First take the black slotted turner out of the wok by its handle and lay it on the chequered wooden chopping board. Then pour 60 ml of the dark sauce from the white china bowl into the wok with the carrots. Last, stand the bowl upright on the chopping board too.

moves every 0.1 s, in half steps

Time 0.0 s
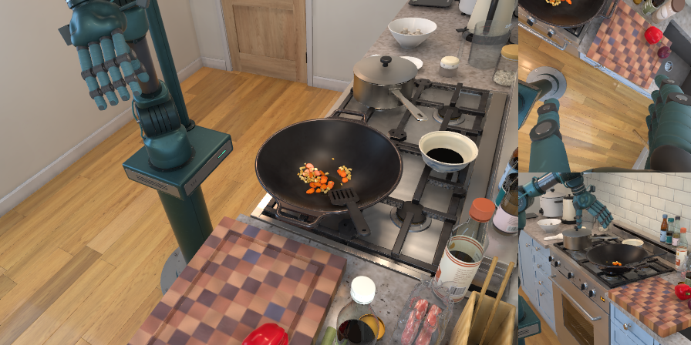C542 R431582410527593476501474403126t500424645i535574647m512574647r488574647l465574647

hold
R503502497500502500500t500503500i500496500m500496500r500496500l500496500
R510508492503506501500t500503501i500499500m500499500r500499500l500499500
R518516482505514502500t500511504i500496501m500496501r500496501l500496501
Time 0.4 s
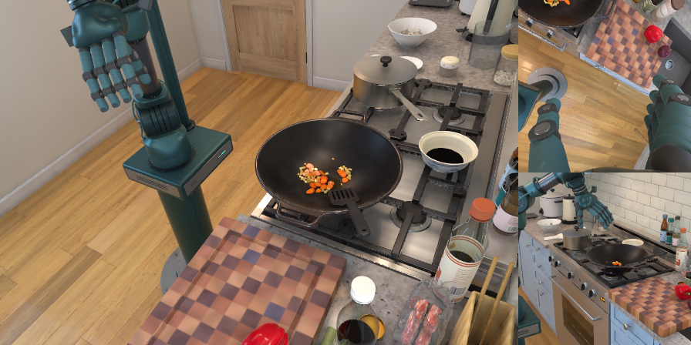C542 R432583409526594476498476403126t500427645i535571647m512571647r488571647l465571647

R529524471508524503500t500501500i500499500m500499500r500499500l500499500
R539530463510530503500t500504499i500495500m500495500r500495500l500495500
R545530462507534501500t500505498i500492499m500492499r500492499l500492499
R549532461505534502500t500508498i500490499m500490499r500490499l500490499
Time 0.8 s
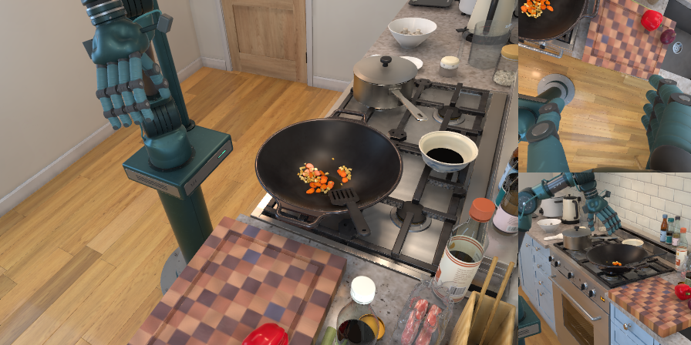C542 R440589402519595476477481405113t500433645i535564647m512564647r488564647l465564647

R551532462505534502500t500508498i500490499m500490499r500490499l500490499
R555532460503534501500t500508499i500490500m500490500r500490500l500490500
R557530464500534500500t500507499i500495500m500495500r500495500l500495500
R561532464500534500500t500507500i500494500m500494500r500494500l500494500
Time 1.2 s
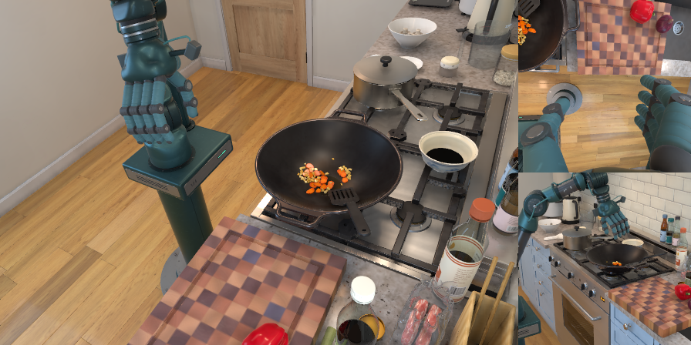C542 R451596394512596475455483413095t500441645i535555647m512555647r488555647l465555647

R560532467500532500500t500507500i500495500m500495500r500495500l500495500
R564532467499532498500t500508500i500492500m500492500r500492500l500492500
R568532470497532497500t500509500
R570532471494532496500t500509500i500493500m500493500r500493500l500493500
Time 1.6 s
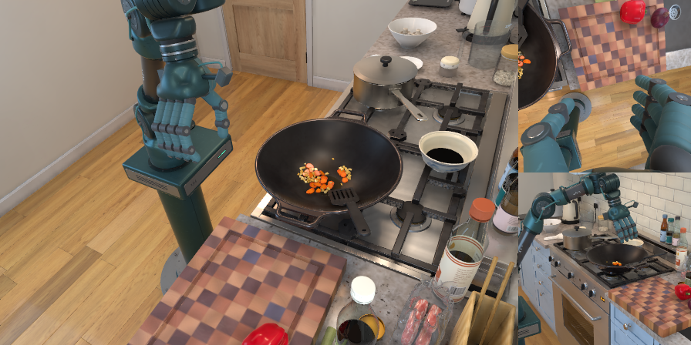C542 R465603388506596472436482425081t500448645i535547646m512547646r488547646l465547646

R574532474493532494500t500509500i500495500m500495500r500495500l500495500
R576534476495532493500t500508500i500493500m500493500r500493500l500493500
R578534479495532493500t500508500i500491500m500491500r500491500l500491500
R579534481493530492500t500508500i500495500m500495500r500495500l500495500
